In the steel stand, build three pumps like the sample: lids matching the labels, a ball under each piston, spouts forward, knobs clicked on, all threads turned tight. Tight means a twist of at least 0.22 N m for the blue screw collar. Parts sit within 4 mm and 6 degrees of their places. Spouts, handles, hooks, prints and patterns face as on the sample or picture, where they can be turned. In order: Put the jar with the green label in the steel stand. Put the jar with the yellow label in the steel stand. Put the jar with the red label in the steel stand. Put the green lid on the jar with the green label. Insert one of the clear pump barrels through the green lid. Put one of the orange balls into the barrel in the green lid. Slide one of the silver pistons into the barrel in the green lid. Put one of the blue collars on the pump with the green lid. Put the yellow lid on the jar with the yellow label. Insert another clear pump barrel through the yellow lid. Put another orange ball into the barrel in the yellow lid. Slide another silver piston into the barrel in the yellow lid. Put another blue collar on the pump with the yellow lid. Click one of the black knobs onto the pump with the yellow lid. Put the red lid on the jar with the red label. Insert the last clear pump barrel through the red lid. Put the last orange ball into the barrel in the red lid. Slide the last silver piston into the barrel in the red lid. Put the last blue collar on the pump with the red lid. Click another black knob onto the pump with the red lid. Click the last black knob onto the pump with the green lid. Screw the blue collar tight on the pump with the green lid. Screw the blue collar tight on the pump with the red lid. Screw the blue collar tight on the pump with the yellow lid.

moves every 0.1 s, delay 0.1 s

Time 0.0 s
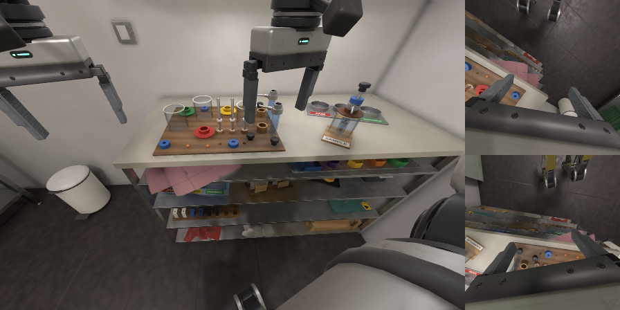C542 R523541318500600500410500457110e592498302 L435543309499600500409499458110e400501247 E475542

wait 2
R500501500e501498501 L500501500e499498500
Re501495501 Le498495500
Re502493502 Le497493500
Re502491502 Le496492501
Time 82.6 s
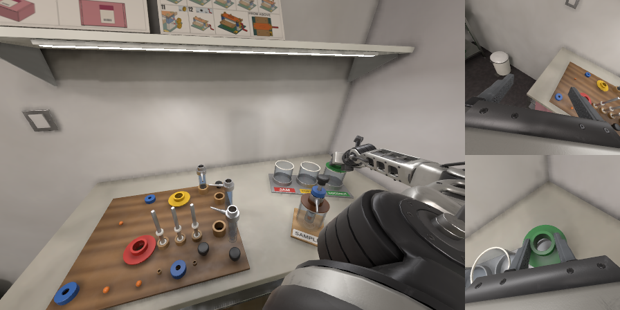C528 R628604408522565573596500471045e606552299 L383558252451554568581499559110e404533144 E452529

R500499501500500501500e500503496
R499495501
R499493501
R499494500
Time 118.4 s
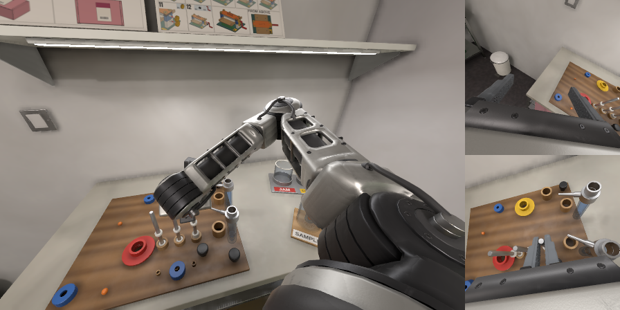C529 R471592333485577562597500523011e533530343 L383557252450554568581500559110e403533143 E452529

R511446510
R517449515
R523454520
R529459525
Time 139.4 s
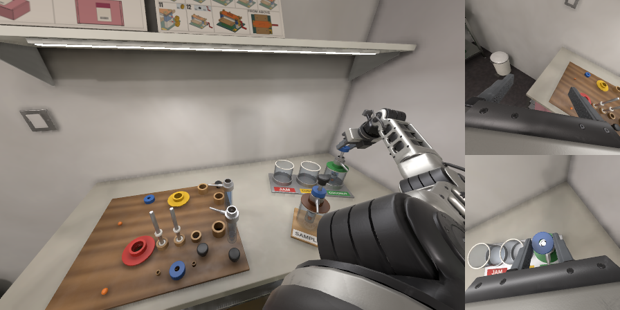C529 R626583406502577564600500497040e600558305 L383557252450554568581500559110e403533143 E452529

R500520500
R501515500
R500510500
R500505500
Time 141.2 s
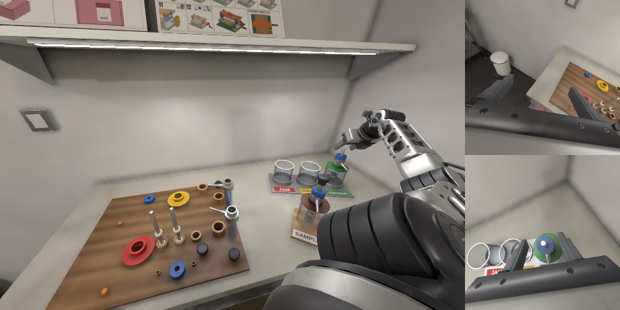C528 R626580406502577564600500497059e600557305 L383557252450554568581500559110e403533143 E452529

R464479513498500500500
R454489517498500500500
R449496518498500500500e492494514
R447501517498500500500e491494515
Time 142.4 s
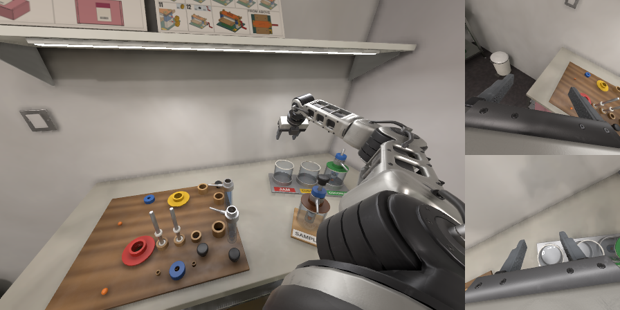C529 R566577423502583556600500497066e587543325 L383557252450554568581500559110e403533143 E452529

R445509502498500501500
R445509499498500500500
R445510497498500500500
R446510494498500500500e473491514
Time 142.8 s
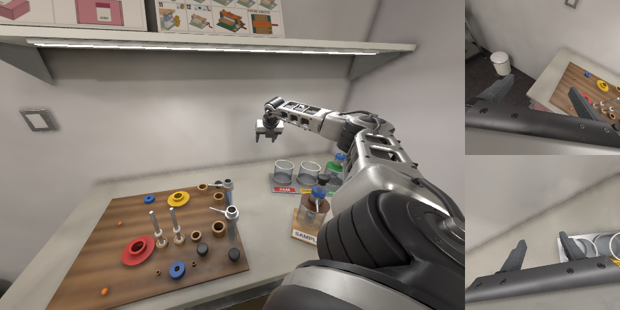C529 R541582424502584554600500497066e576539332 L383557252450554568581500559110e403533143 E452529

R446510491497499500500e472491513
R446508487e472492512
R447510484498500500500
R448509482498500501500
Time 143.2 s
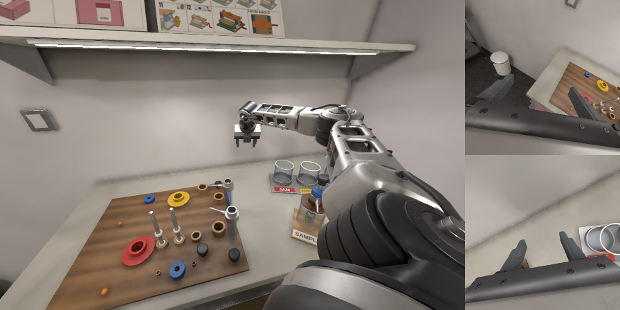C529 R518586421502586551600500497066e564536338 L383558252450554568581500559110e403533143 E452529

R449509480497500501500
R450510477497500500500
R451510475498500500500
R452510473498500500500
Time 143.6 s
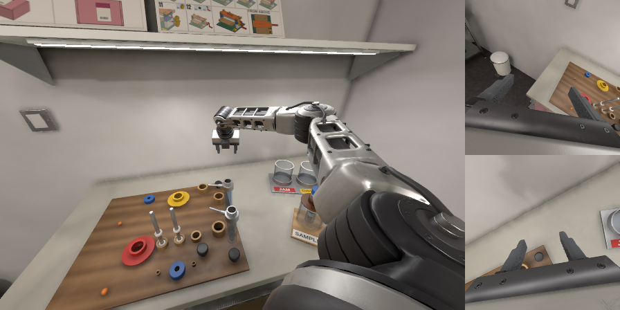C529 R493591411502588548600500497066e551534342 L383557252450554568581500559110e403533143 E452529

R453510472498500500500e467497503
R453511470497500500500
R454512469
R456515469498499501500
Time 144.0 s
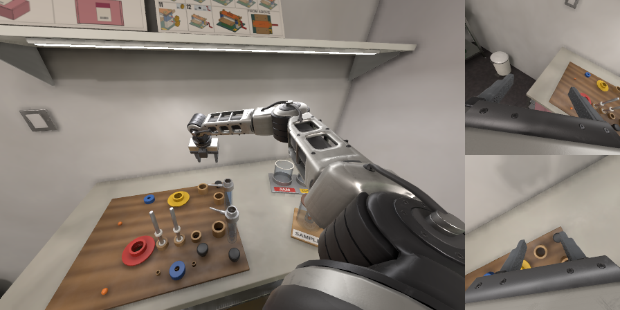C529 R472595398502590545600500497066e537534343 L383557252450554568581500559110e403533143 E452529

R457518469497499501500
R458521470497500500500
R460524470498500500500
R466530473498500500500
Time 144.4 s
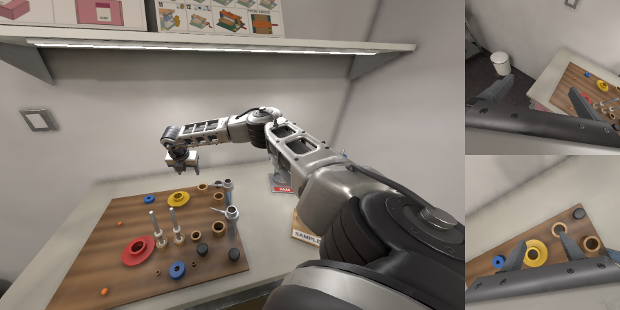C529 R453604385501591541600500497066e522537342 L383557252450554568581500559110e403533143 E452529

R473533479498500500500
R483531487
R492524494499500501500e488510496
R498513498
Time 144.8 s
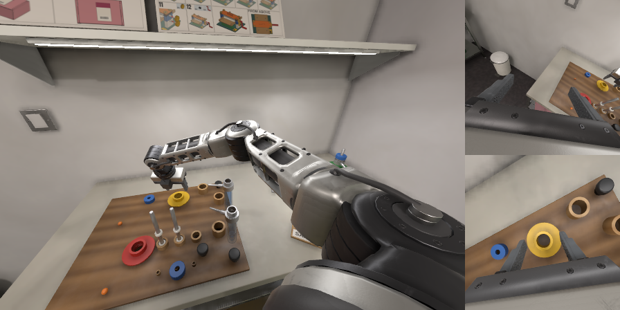C529 R443616377502592539600500497066e510544339 L383557252450554568581500559110e403533143 E452529

hold
R500500500
hold
R500502500
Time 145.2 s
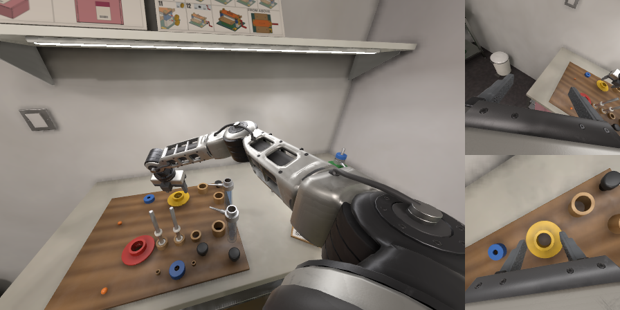C529 R443619376501592539600501497066e508544338 L383557252450554568581500559110e403533143 E452529

R500508500
R500515500
R500517500
R501515500
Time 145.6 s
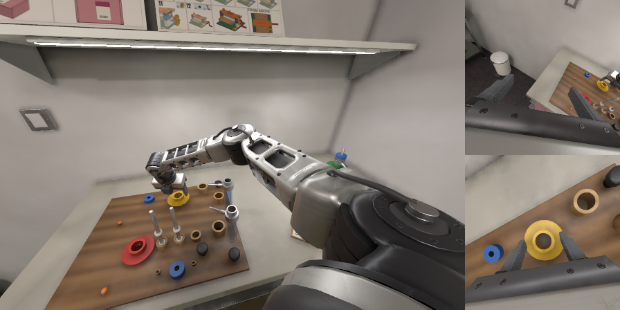C529 R443623376501592539600500497066e508546338 L383557252450554568581500559110e403533143 E452529

R501508501
hold
hold
R499500499500500500460
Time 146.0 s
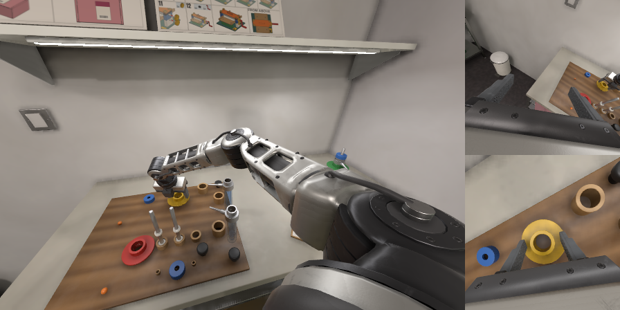C529 R443626377501592539600500497066e507548337 L383557252450554568581500559110e403533143 E452529

R500500500500500500460
R500500500500500500460
R500500500500500500490
R500500500500500500490
R500500500500500500490
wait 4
R501488500
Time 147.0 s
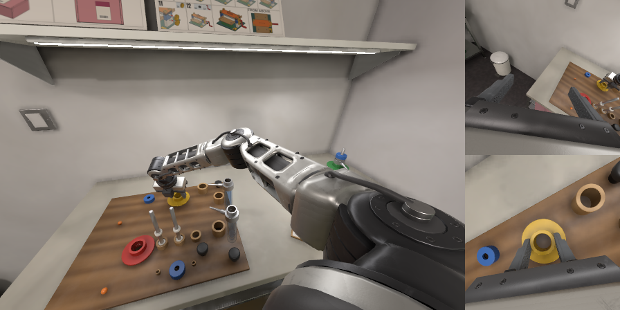C529 R443626376501592539600500497045e507548337 L383557252450554568581500559110e403533143 E452529

R504475501
R515466504
R528465506
R540471509
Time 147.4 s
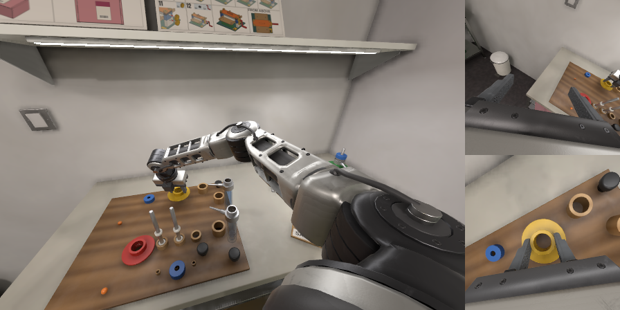C529 R446617377501592539600501497045e512543339 L383557252450554568581500559110e403533143 E452529

R548480510
R551487511
R552491511
R552493511e547494499
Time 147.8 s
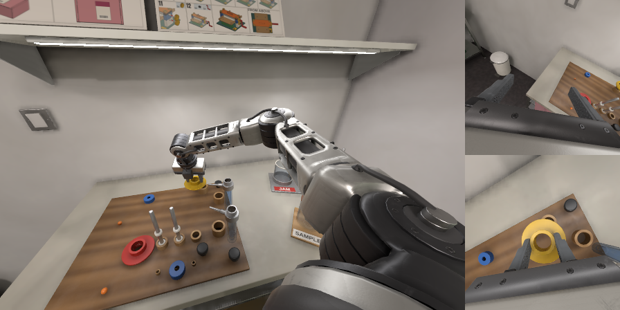C529 R465607381500592539600501497045e532537344 L383557252451554568581500559110e403533143 E452529

R552493511
R551493511
R551494511
R551493511
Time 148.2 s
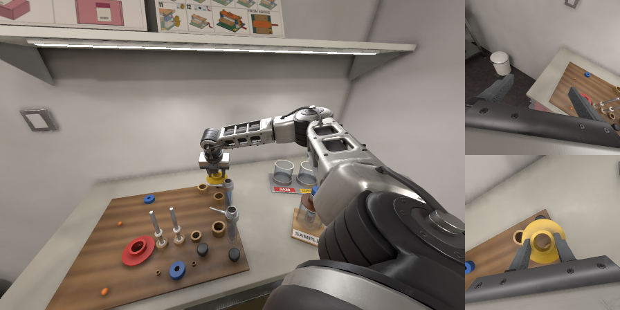C529 R488605386501592539600501497045e554537342 L383557252451554568581500559110e403533143 E452529

R552492511
R552493511
R552493511
R552493511
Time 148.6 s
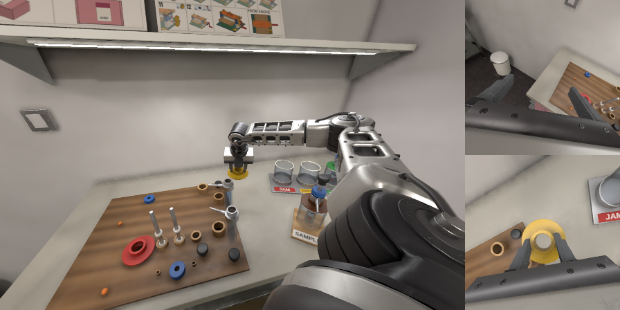C529 R510602391501592539600501497045e572540335 L383557252451554568581500559110e403533143 E452529

R551493511
R551493511
R552493512
R552493512
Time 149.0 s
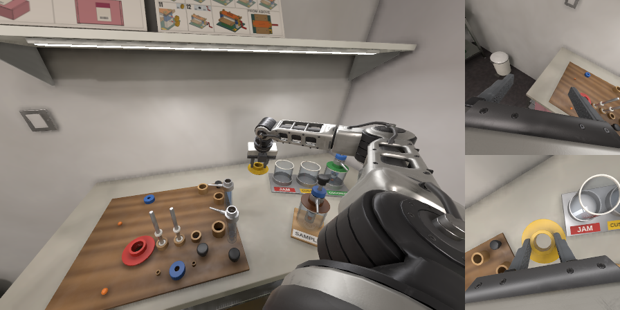C529 R533599395501592539600501497045e586543326 L383557252450554568581500559110e403533143 E452529

R552493511e516510482
R551493511e514512483
R551493511
R552493511
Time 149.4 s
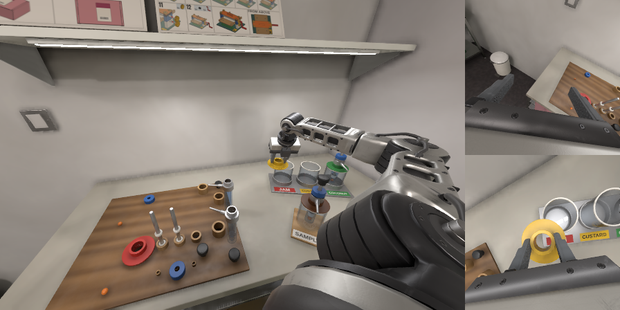C529 R556596400500592539600501497045e593548318 L383557252450554568581500559110e403533143 E452529

R552493511
R552494511
R551497511
R548503511
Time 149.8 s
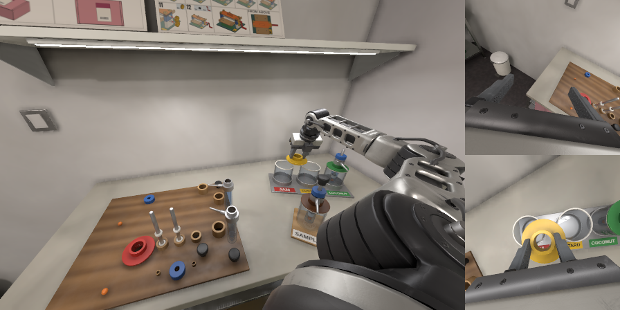C529 R579593405500592538600501497045e596549314 L383557252450554568581500559110e403533143 E452529

R541509510
R526515506e497503503
R511516502
R503510501
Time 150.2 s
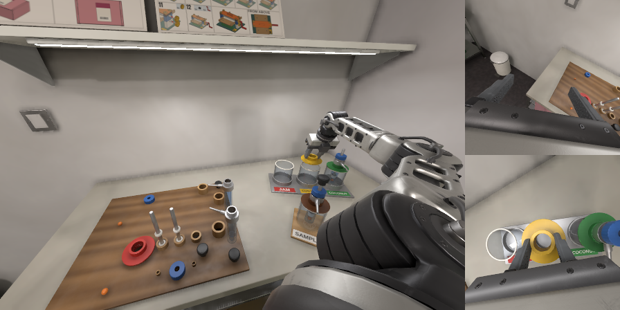C529 R596597409500592538600501497045e595549316 L383557252450554568581500559110e403533143 E452529

hold
hold
hold
R499503499
R499506499
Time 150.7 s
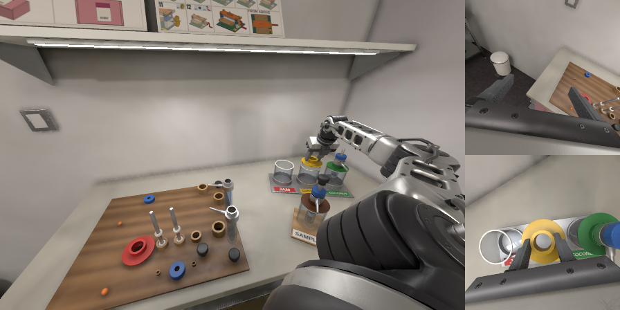C529 R597599409501592539600500497045e595549316 L383557252450554568581500559110e403533143 E452529

R500507499
R500507499
R500508499
R500509500
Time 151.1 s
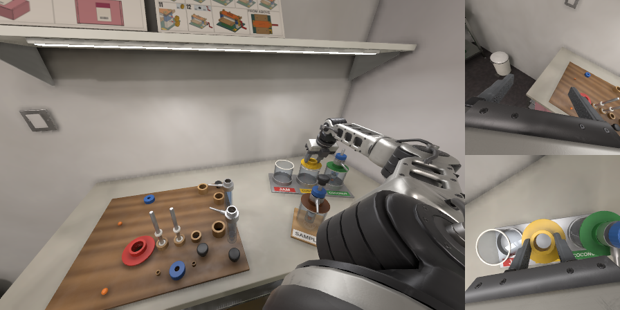C529 R596602409501592539600500497045e595549315 L383557252450554568581500559110e403533143 E452529

R500511501
R500515501
R500519501
R500524501
